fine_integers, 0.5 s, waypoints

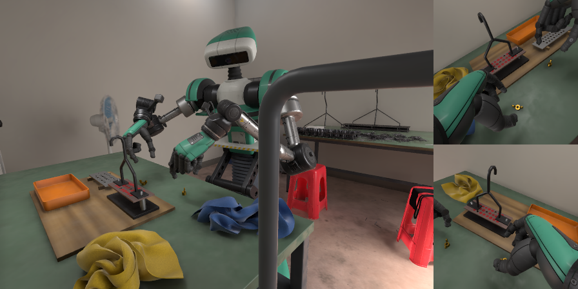R 533 -62 103, 0 45 -89, 100 2 1, 33, tips 15 14 125, 15 79 126, 6 44 74, -10 40 66, -21 39 60. L 517 116 74, -11 -31 -95, -92 39 -2, 31, tips 15 -15 124, 15 -79 125, 6 -43 74, -10 -40 66, -22 -38 59. Base. Camera 948 573 286, -77 -60 -21, -61 79 -4
53293,-6179,10281,-19409,-19861,-4680,3268,1512,1399,12458,1510,7938,12557,638,4396,7437,-985,4009,6598,-2105,3868,5986,51704,11621,7377,15738,-23891,2864,3127,1494,-1510,12410,1452,-7936,12522,638,-4339,7428,-1005,-4020,6621,-2151,-3845,5916,0,0,0

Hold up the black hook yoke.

53296,-6164,10275,-19386,-19862,-4695,3202,1520,1409,12460,1553,7913,12550,639,4397,7449,-994,4073,6513,-2076,3867,5984,55462,14801,10334,17508,-20154,6127,3181,1502,-1468,12410,1454,-7974,12523,638,-4342,7456,-1008,-4019,6624,-2081,-3869,5866,-2,0,-1
